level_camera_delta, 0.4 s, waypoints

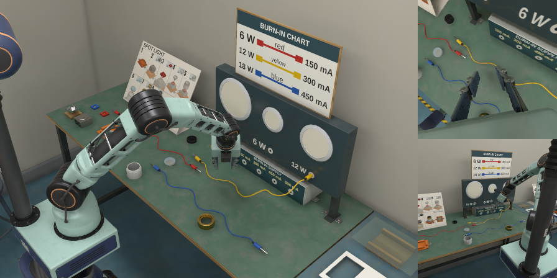R 49 1097 1375, 0 89 46, 100 0 -1, 47. Base. Camera 1229, 0 58 81, 100 1 0

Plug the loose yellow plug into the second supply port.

R424543620500451500503 B500500500
